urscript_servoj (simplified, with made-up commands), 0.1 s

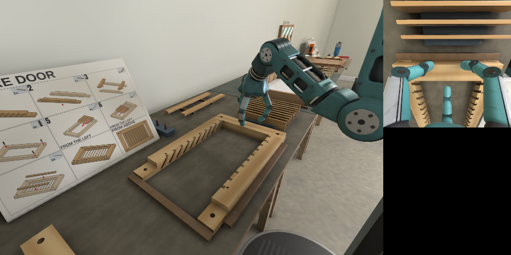R joints 18 -10 131 -9 -82 -167, 347 -104 56, 0 1 -100, -84 54 0, 67, tips 0 -39 152, 34 20 152, -41 23 153. Torso joints 710. Base. Camera 134 512 357, 54 -69 -48, -80 -61 -2
servoj([0.3118, -0.1739, 2.2855, -0.1643, -1.4332, -2.9091])
rq_move(139)
set_thumb([0.000, -0.039, 0.152])
set_index([0.034, 0.020, 0.152])
set_middle([-0.041, 0.023, 0.153])
set_torso([0.710])
set_base([0.000, 0.000, 0.0000])

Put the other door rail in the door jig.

servoj([0.3118, -0.1554, 2.3194, -0.1631, -1.4881, -2.9185])
rq_move(115)
set_thumb([0.000, -0.048, 0.152])
set_index([0.042, 0.024, 0.152])
set_middle([-0.044, 0.025, 0.152])
set_base([0.000, 0.000, -0.0002])
